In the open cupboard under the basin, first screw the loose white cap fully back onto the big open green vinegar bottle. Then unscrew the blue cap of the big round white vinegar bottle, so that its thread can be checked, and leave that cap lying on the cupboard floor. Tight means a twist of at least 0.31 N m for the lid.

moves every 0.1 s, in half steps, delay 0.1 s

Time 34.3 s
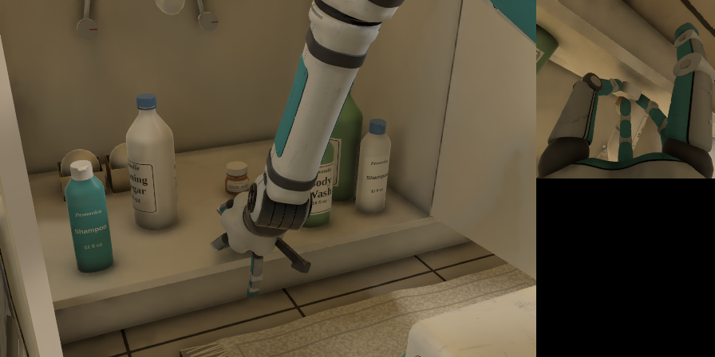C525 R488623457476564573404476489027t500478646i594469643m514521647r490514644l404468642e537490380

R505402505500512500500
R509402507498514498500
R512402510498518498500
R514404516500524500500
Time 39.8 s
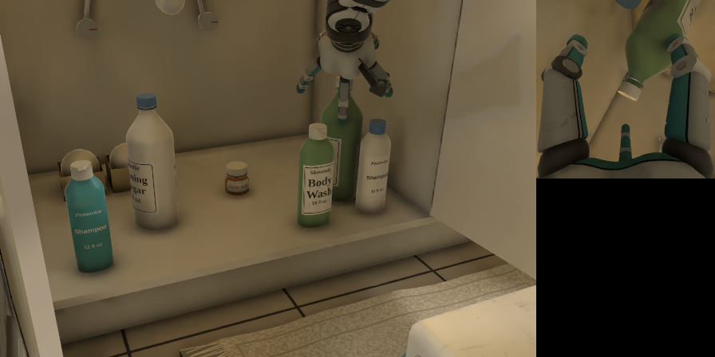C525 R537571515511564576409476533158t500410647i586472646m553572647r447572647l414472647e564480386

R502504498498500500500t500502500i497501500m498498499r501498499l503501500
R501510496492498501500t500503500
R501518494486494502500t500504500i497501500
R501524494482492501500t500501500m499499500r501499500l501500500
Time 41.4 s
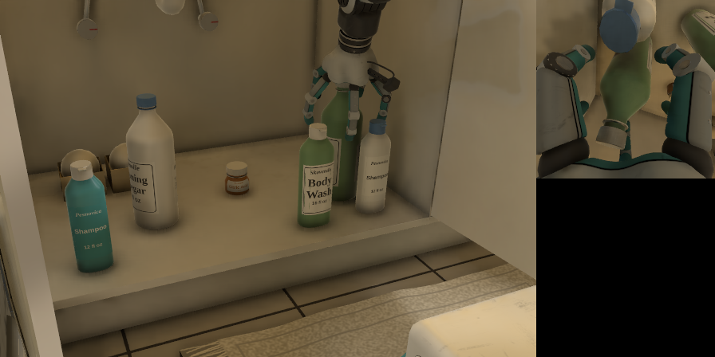C525 R537589514497595531403490520128t500426647i568478646m541557646r458557646l430477647e566495402

R500516512490500499500t500510500i495502500m497495500r503495500l510503500
R499510508t500509500i495502500m497495500r503495500l504501500
Rt500504500i498501500m499498500r501498500
R500502500500500500500t500502500i487504500m492490500r508490500l511504500
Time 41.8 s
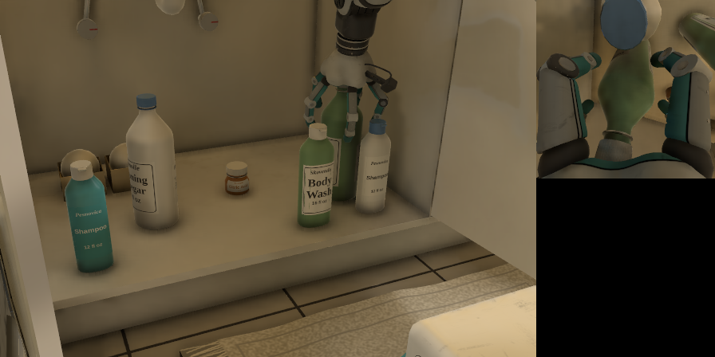C525 R537591515497596526403491521113t500436647i562480646m538552646r462552646l438480647e565500406

Rt500496500i498500500m499499500r501499500l501501500
Rt500499500l501500500
Rt500501500i504499500l497499500
Rt500503500i495502500m497496500r503496500l505501500
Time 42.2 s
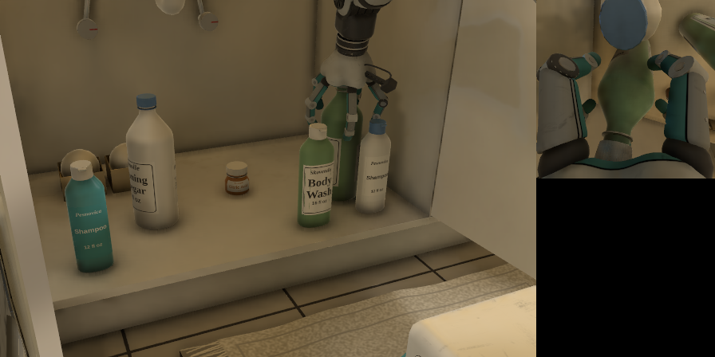C525 R537591515497597526403492521110t500435647i559481646m536550646r463550646l441481647e565500406

Rt500506500i490503500m494492500r506492500l509503500
Rt500509500i488504500m493490500r507490500l511504500
Rt500511500i489504500m493490500r507490500l511504500
Rt500511500i490503500m493491500r507491500l511504500
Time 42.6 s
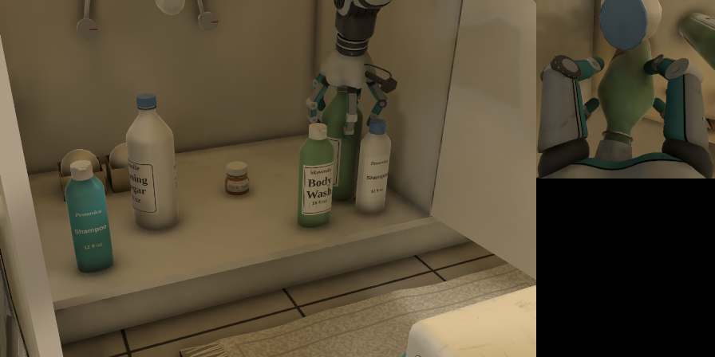C525 R537592515497597526403492521090t500444647i550484647m530541646r470541646l451484647e565500406

Rt500511500i501500500m497496500r503496500l505502500
Rt500506500m497496500r501499500l501500500
Rt500505499i489504498m494492498r506492498l510503498
Rt500513496i474508493m486481493r513481493l523507493
Rt500523493i464511488m479472486r520472487l534511486
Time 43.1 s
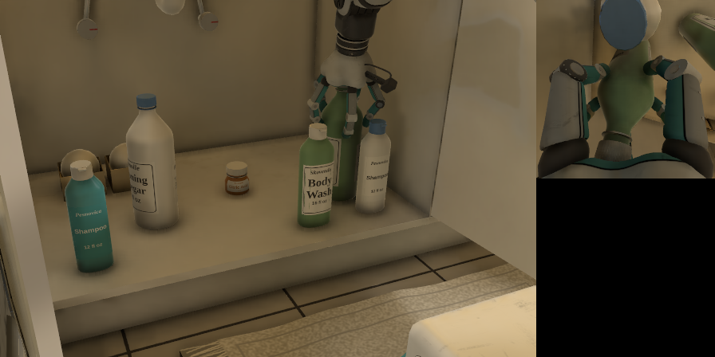C525 R537591515497597526403492521078t500451647i548484647m527537647r473537646l456485647e565500406

Rt500523493l533512486
Rt500522493i467511488
Rt500521493m480475487r517475488l531511487
Rt500520494i468510489m481475488r517475489l530511488
hold
R496496501i469509489m481475488l529511488
R488492500t500519494
R468488502500498500500r516475489
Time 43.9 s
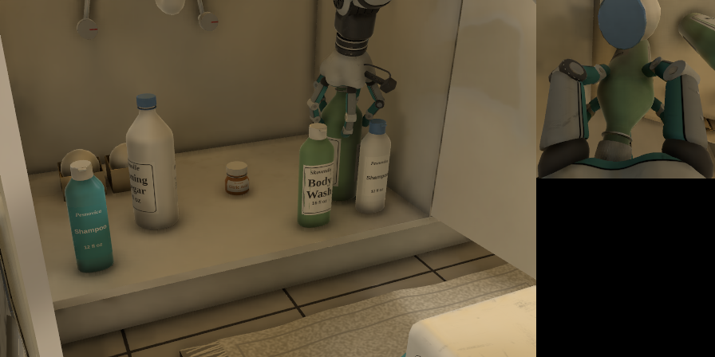C525 R536591515497597526403492521076t500452646i547485646m527536646r474536646l457485646e565501406

R444488504500492500500m481476488
R430490502502486500500
R429488496502480500500
R430488490500478500500
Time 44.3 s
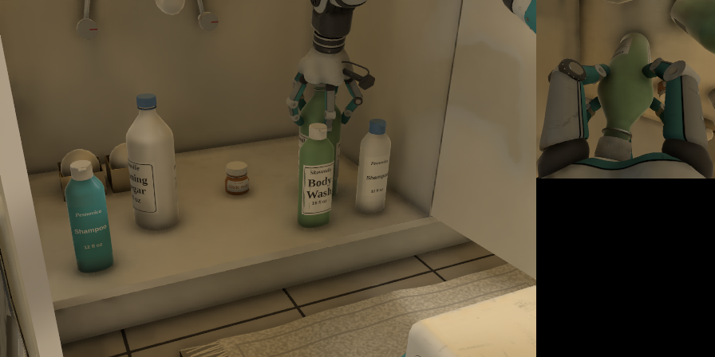C525 R520590516495597525401492509075t500452646i547486646m526536646r475535646l457485646e559506407

R431490483500478502500
R434494475500480502500t500521494i469507490l529513489
R442494464500482500500
R449494453500484500500
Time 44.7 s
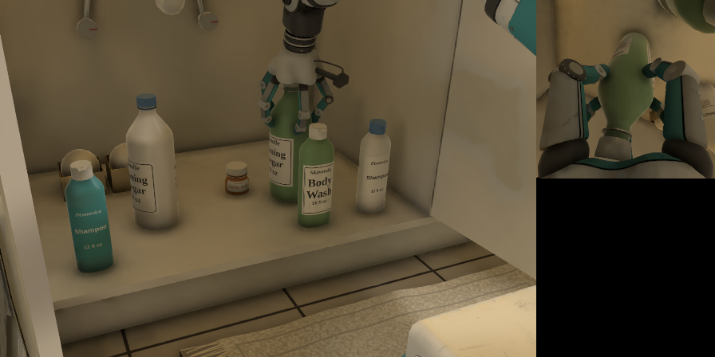C525 R507590511491597524400492496075t500452646i547486646m526536646r475535646l457486646e554507405

R458494443500484502500
R463492439500482502500
R463494439500480500500
R461494439500482500500
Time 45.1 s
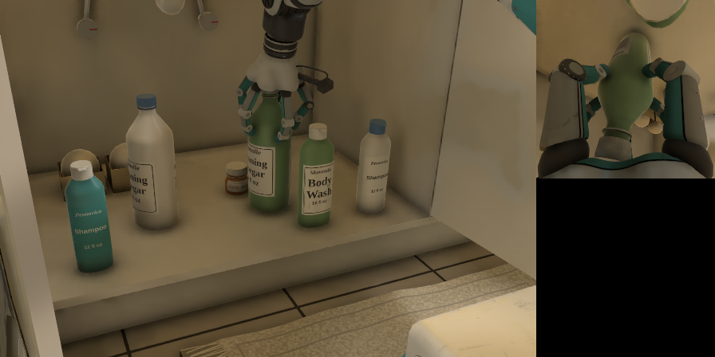C525 R498590498488597523402492482075t500452646i547486646m526536646r475535646l457486646e551498399

R461496439500486500500t500520494i469506490r514476490l528513489
R469498450500490500500
R479504469
R492502485
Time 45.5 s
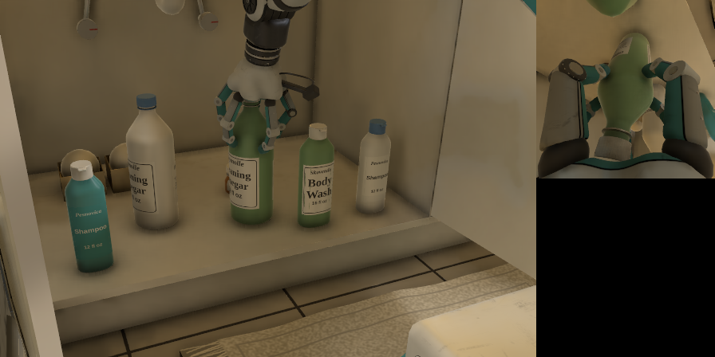C525 R490591488486597522404492475075t500452646i547486646m526536646r475535646l457486646e549494394

R497502492
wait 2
R502506498t500516496i476504493m486482492r511481493l522510492
Rt500505499i492501499m495494498r504493498l508504498
Rt500499500i500500501m501500500r500500501l500500501
R500506498i501500500m501501500r500501500l499500500
Rr500501500
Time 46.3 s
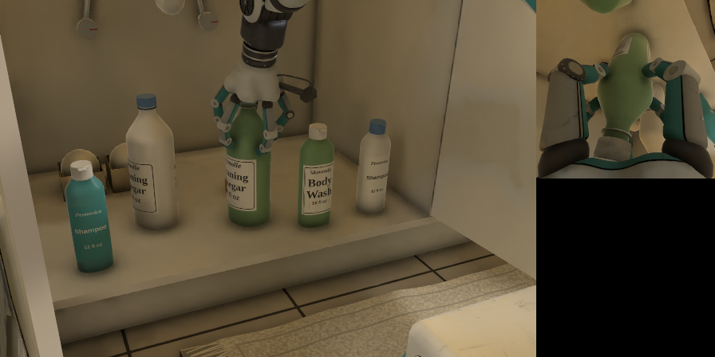C525 R490591488486597522404492475079t500449646i548485647m527537646r474537646l454484647e549493393

Rt500500499i501500500m500501500
Rt500498500i502499500m502502500r499502500l498500500
Rt500494500i507498500m505507500r494507500l492498500
Rt500489501i509496500m507510501r491512500l488497500
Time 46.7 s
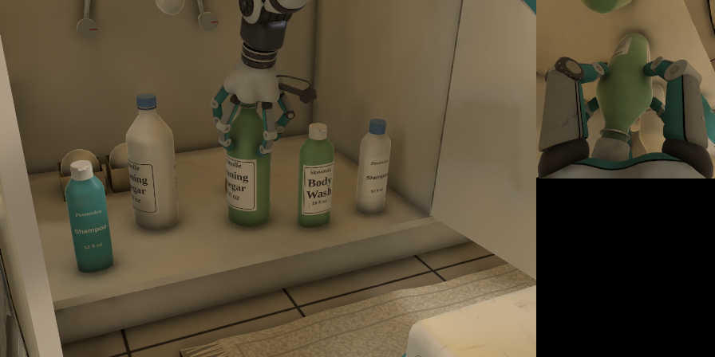C525 R490591487486597522404492475084t500447646i550485646m529539646r472539646l452484647e549494393

Rt500490500i509496500m507510500l487497499
Rt500495500i505498500m505507500r495507500l493498500
Ri502499500l498499500
Rt500501500
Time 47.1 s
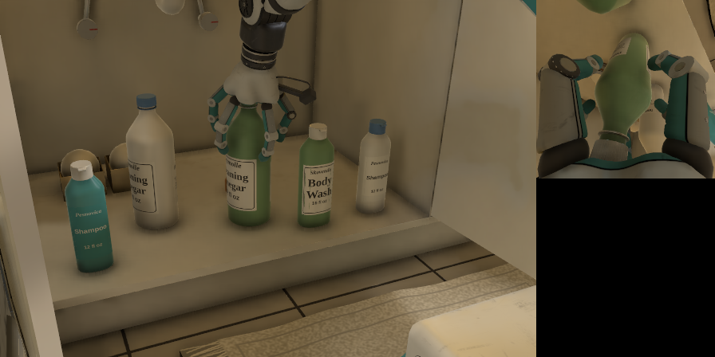C525 R490591487486597522404492475106t500438646i558481647m536549646r464549646l442481647e549494393

Rt500501500
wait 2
R499504506489500493500t500498500i502499500m501502500r499502500l499500500
R497506510478500485500
R499508506471500482500
R500506500473494482500m501501500r499501500l499500500
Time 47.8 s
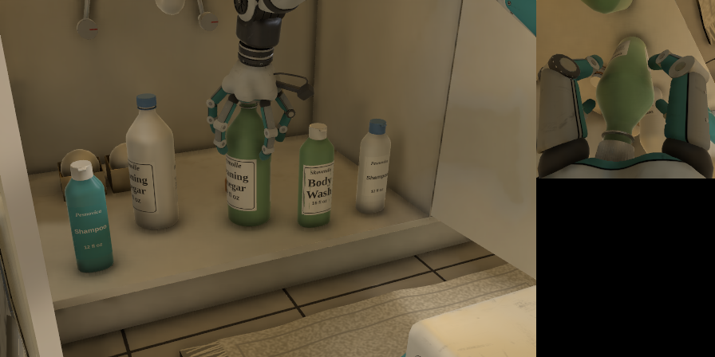C525 R490592488495600508403497476109t500437646i560480647m536551646r464551646l441481647e545505400

R502504498484456486500
R502502498495418495500
R502500500500402500500
R500500500500398500500
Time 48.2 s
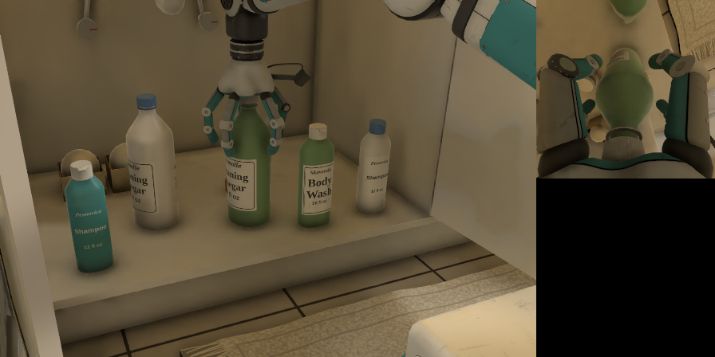C525 R490593488500600500421500439110t500437646i560480647m537551646r463551646l441481647e543513403

R500500500500396500500
R500502500500404500500
R500506500500442500500
R500514500500480500500
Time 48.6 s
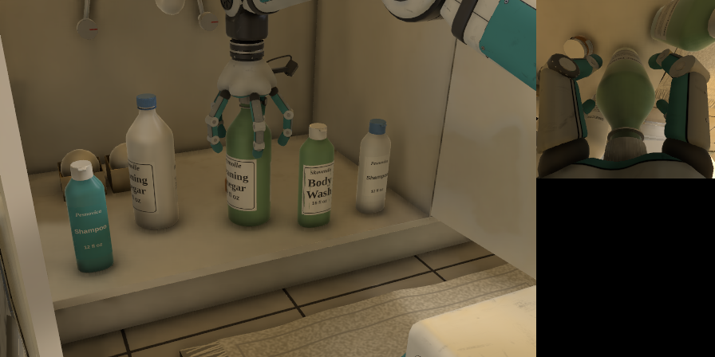C525 R490593488500600500483500401110t500437646i560480647m537551646r463551646l441481647e543514403

R502516498
R504518497500508500500
R502520498500544500500
R502518498500582500500
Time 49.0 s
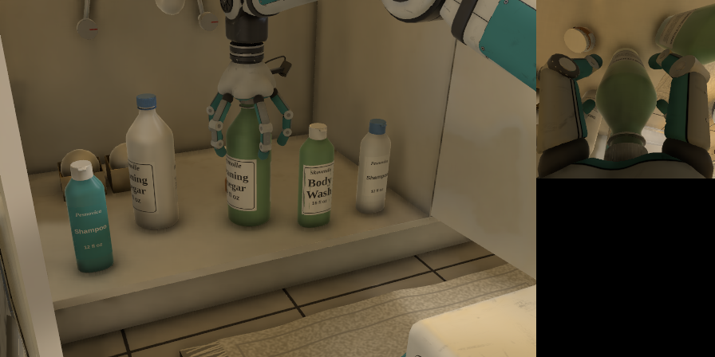C525 R490594488500600500471500404110t500437646i560480647m537551646r463551646l441481647e543513403

R504518497500602500500
R504518497500606500500
R501518496500604500500
R501518496500604500500
